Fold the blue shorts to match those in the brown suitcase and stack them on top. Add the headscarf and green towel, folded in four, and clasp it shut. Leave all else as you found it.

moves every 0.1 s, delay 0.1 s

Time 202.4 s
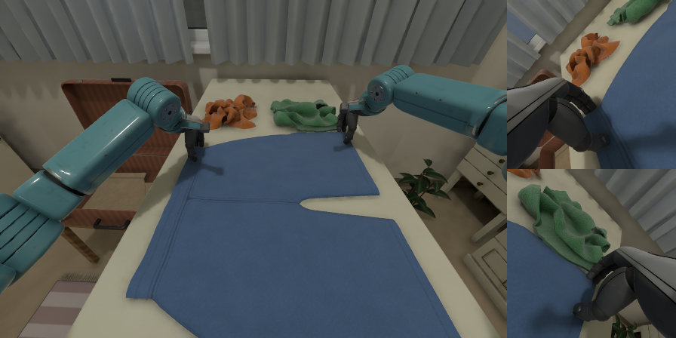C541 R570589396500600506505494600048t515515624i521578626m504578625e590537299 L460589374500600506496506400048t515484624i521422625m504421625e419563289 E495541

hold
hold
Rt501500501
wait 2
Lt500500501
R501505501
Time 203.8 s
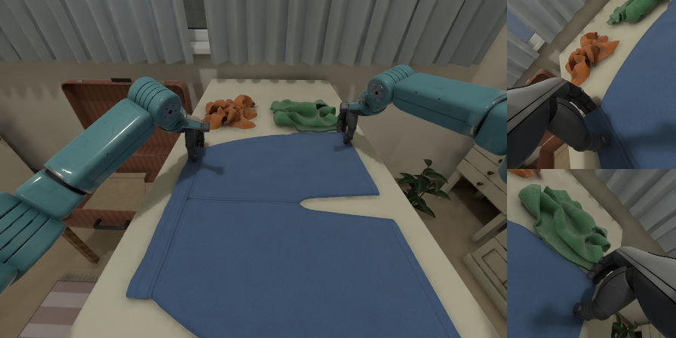C541 R571589396500600504505496600047t515515625i521578626m504578625e589538300 L460589374500600503496503400048t515485624i521422625m504421625e420562289 E495541

R500504501497500500500 L500504501496500501500
L500503500497500501500
R500504500 L500503500498500500500
R500504500 L500503500
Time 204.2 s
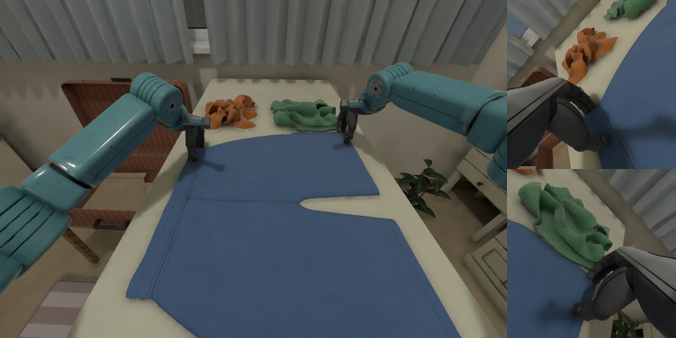C541 R571590396500600501504499600047t515515624i521578626m504578625e587538300 L460590374500600498496498400048t515484624i521422625m504421625e422561290 E495541

R500505500
Rt500504500i500497500 L500504500t500496500i500503500m500501500
Rt500513499i500491499m500496500 Lt501485498i500510499m500505499
Rt501522496i500486497m500493499 Lt502474494i500516497m500509498
Rt502523495i500486497m500492499 L500505501t502473493i499516497m500509498
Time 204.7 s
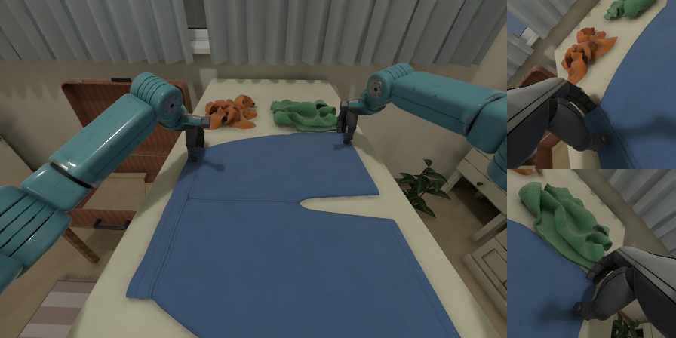C541 R571590396500600501504499600044t515517624i521575625m504577625e587538300 L460590374500600498496498400043t515482624i521425625m505423625e422561290 E495541

Rt501517496i500490498m500492499 Lt501480495i499512498m500508499
R501504500t500505499i500496500 Lt500495500i500505500
R501504500t499497502i500500501m500498501 Lt499503503i500501501m500503501
Rt499495502m500499501 L500504500t499505503i500500501
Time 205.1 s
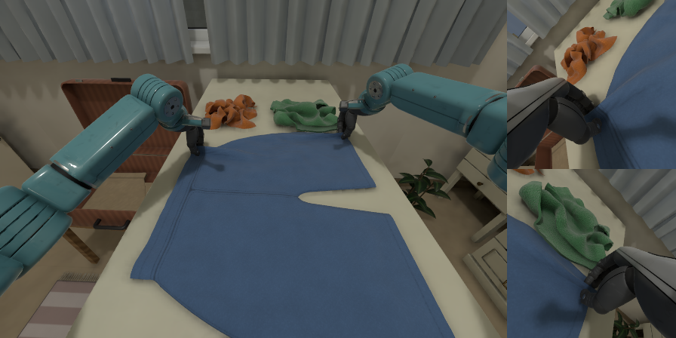C541 R570590396500600502504498600012t517538621i521561623m504568623e587538300 L460590374500600498496498400008t517459620i520438623m505433623e422561290 E495541

R501505500t499494502i500502501 Lt499506502i500499501m500501501
Rt499495502 Lt499506502m500502501
Rt499495502i500502501m500500501 Lt499507503
Rt499495502 L499506500t499506502
Rt499494501i500502501 Lt499507502i500498500m500499500
Rt499492501i500505501m500502501 L499506499t499510502i500496501m500497500
Rt499490502i500507501m500504501 Lt499514502i500493501m500494500
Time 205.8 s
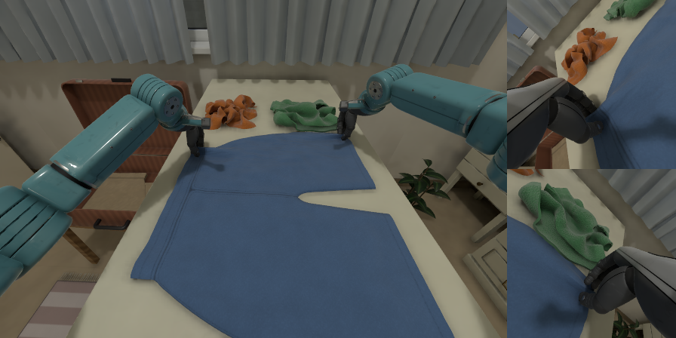C541 R570590396500600502504498600017t516533623i521563625m504567625e587538300 L460590374500600499496499400012t516463622i521436625m505435625e422561290 E495541

Rt499490502i500508501m500505501 Lt499514502i500493500m500494500
Rt499490501i501507500m500505500 L500505500t499514502i500493500
R500506500t500490501i501505500m500504500 Lt499513501i501495500
Rt500490501i501504500m500504500 Lt499513502i500498501
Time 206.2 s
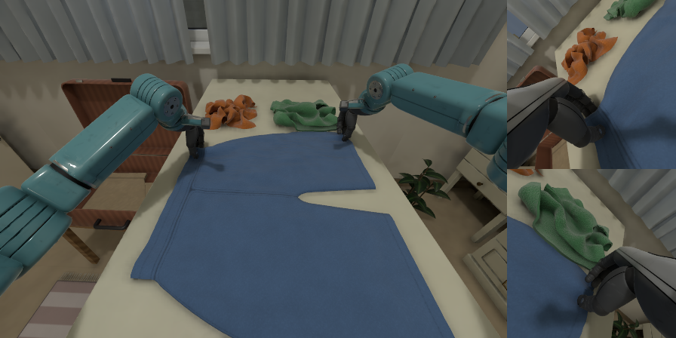C541 R571590396500600502505498600029t515527624i521571625m504571625e587538300 L460590374500600499497499400029t515473623i521429625m505429625e423561290 E495541

R500505500t500490501 Lt499512501
Rt500498500i500501500m500501500 Lt500503501
Rt501511498i499493499m500496499 Lt501489498i500507498m500503499
Rt502525493i499484496m500491498 L500505499t502477494i500514496m500507498
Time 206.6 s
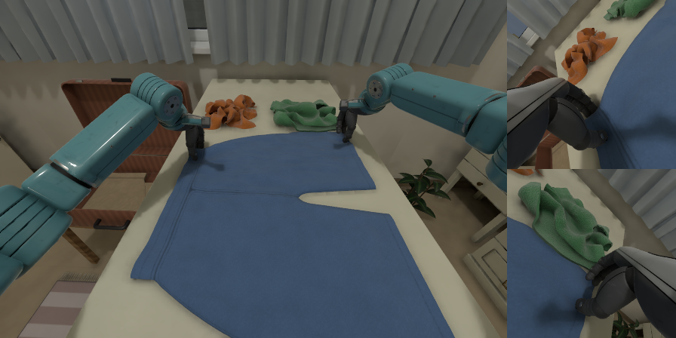C541 R570590396500600502505498600036t515523624i522573625m504573625e586538300 L460590374500600498496498400036t515479624i521427626m505428625e423561290 E495541

R501505500t504537487i499476493m500487497 Lt503467489i500520494m500510497
Rt503531487i499480493m500489497 Lt504469488i499519494m500511497
Rt502518492i500487496m500492498 Lt502481492m500508498
R501504500t500511496i500490497m500496500 L499503500t501489496i499511497m500506499
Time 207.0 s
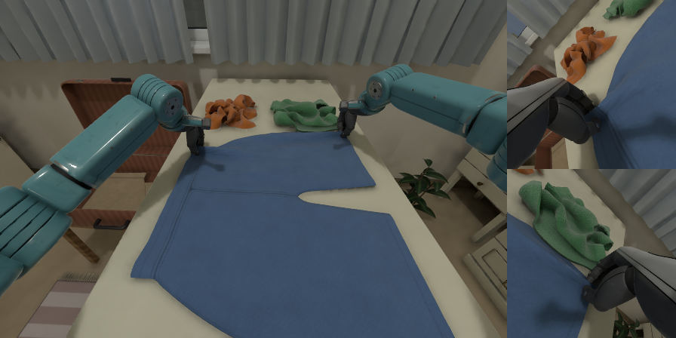C541 R570590396500600502504499600001t517545619i521560622m504562622e587538300 L460590374500600498496498400003t517457619i521439623m505437623e422561290 E495541

Rt500505499i500493499m500499501 L499504501t501495499i500508498m500503500
Rt499499501i499497500m500500501 Lt500500501i500504499m500502500
R501506500t498497502i500498500m500500501 L499505500t500502502i500502500m500501501
Rt498496502i500499500m500501501 Lt499503502
Rt498492503i500502501m500502502 Lt499506503i500499501m500499501
R501506500t498488503i500505502m500504502 Lt499511503i500497501m500497501
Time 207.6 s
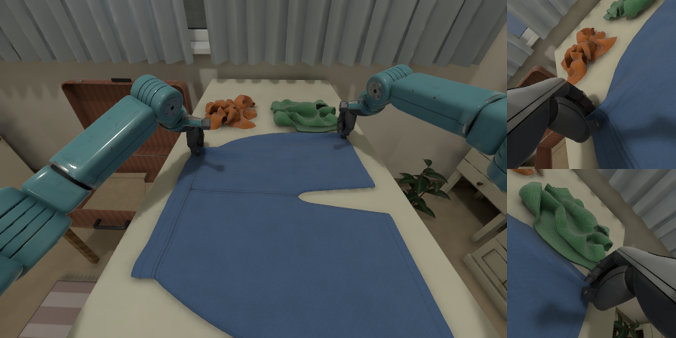C541 R570590396500600502504498600003t517543621i521560624m504561623e587538300 L460590374500600499496499400005t516459621i521439624m504438624e422561290 E495541

Rt498486503i500505502m500504502 Lt499512503i501496501
Rt499487503i500506502m500505502 Lt499513503i501496502m500497501
Rt499489502 Lt499513502i501496501
R501506500t499493502i501502501m500502502 L500506500t500504501i500499500m499500500
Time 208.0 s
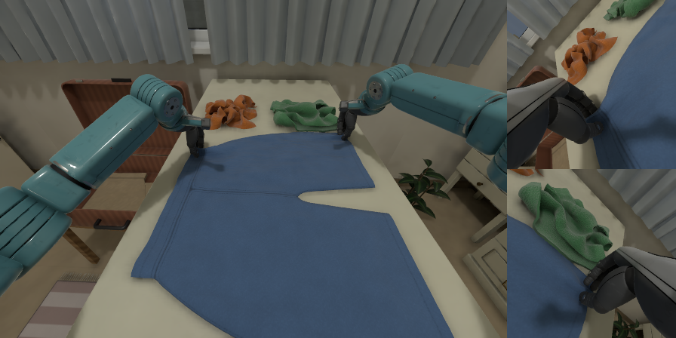C541 R570590396500600502505498600016t515532624i521563625m504564625e587538300 L460590374500600499496499400015t515466623i521436625m504435625e422561290 E495541

Rt499494501 Lt501496500i500503499m500503499
Rt500498501i500499500m500501501 L500505500t501489498i499507498m500504499
R500506500t500506499i500495499m500498499 Lt502482495i499511497m500506498
Rt501515496i499489497m500495498 Lt503474489i499516494m500509497
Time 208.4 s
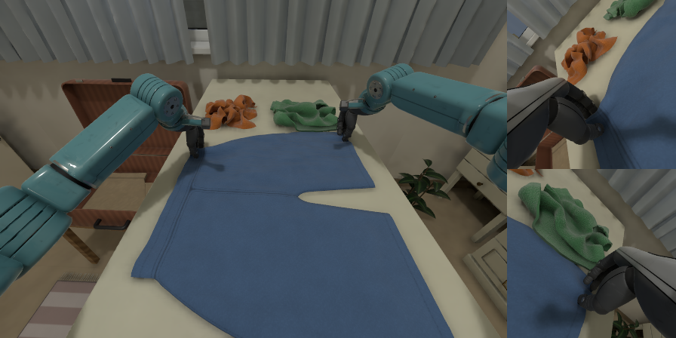C541 R571590396500600502505498600019t515530624i521564626m504564625e587538300 L460590374500600498496498400009t515462623i521439624m504438625e422561290 E495541

Rt503525491i499483494m500492497 Lt503476489i499516494m500509497
Rt503526489i499483493m500492497 Lt503481491i499514494m501507497
Rt502517493i499488495 Lt502484493i500513496m501506498
Rt503524488i499483492m500493497 Lt503479490i500516494m501507497
